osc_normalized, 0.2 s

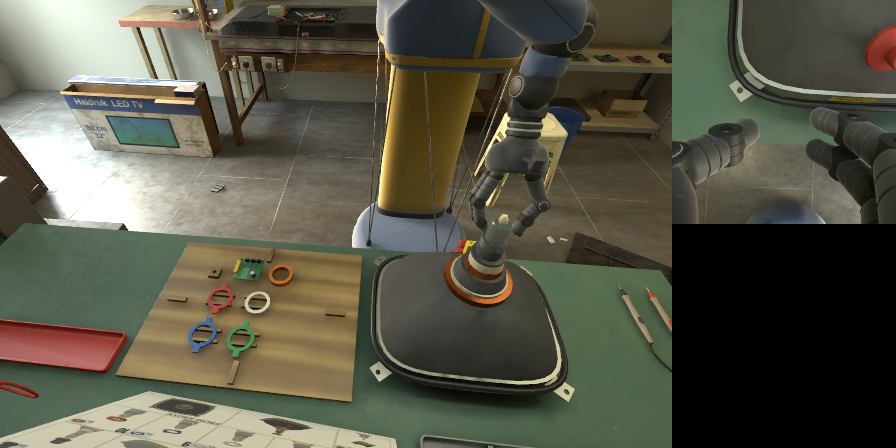R 668 63 120, 41 -1 -91, -1 -100 0, 42, tips 0 -33 176, 15 31 179, -15 31 178. Base. Camera 1207 -215 625, -71 -9 -70, -11 99 -1

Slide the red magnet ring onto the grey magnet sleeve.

[-0.008, 0.011, -0.187, -0.003, 0.002, 0.006, 0.46, 0.000, 0.000, 0.000, 0.000, 0.000, 0.000, 0.000, 0.000, 0.000, 0.000, 0.000, 0.000]
